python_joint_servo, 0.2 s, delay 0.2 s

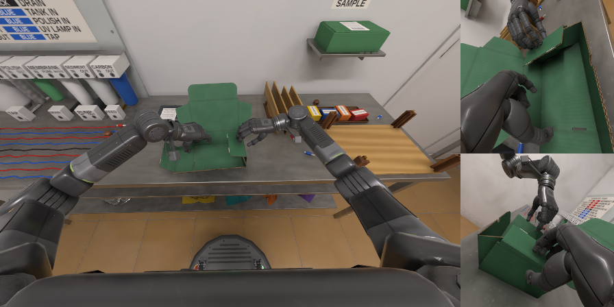R joints 50 27 -42 66 116 -76 -82, 508 -70 81, -5 55 -83, -8 83 56, 35, tips 15 22 124, 21 71 125, 4 73 125, -13 72 121, -27 74 109. L joints 50 44 -53 110 59 -62 -11, 482 120 90, 20 4 -98, -48 87 -7, 47, tips 15 -4 123, 15 -90 124, 6 -44 74, -10 -41 66, -21 -39 60. Torso joints 292. Base. Head -1 51. Camera 88 -1 574, 59 -1 -81, -2 -100 0
right.servo_j([0.870, 0.472, -0.741, 1.148, 2.020, -1.326, -1.423])
right.gripper.move(0.035)
right.move_thumb(0.015, 0.022, 0.124)
right.move_index(0.021, 0.071, 0.125)
right.move_middle(0.004, 0.073, 0.125)
right.move_ring(-0.013, 0.072, 0.121)
right.move_little(-0.027, 0.074, 0.109)
left.servo_j([0.871, 0.763, -0.921, 1.925, 1.033, -1.079, -0.186])
left.gripper.move(0.047)
left.move_thumb(0.015, -0.004, 0.123)
left.move_index(0.015, -0.090, 0.124)
left.move_middle(0.006, -0.044, 0.074)
left.move_ring(-0.010, -0.041, 0.066)
left.move_little(-0.021, -0.039, 0.060)
torso.move(0.292)
base.move(0.000, 0.000, 0.000)
head.move(-0.017, 0.895)

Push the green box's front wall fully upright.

right.servo_j([0.869, 0.471, -0.746, 1.144, 2.014, -1.328, -1.423])
right.gripper.move(0.032)
right.move_thumb(0.015, 0.023, 0.124)
right.move_middle(0.005, 0.067, 0.124)
left.servo_j([0.827, 0.754, -0.877, 2.050, 0.801, -1.204, 0.224])
left.move_thumb(0.016, -0.004, 0.123)
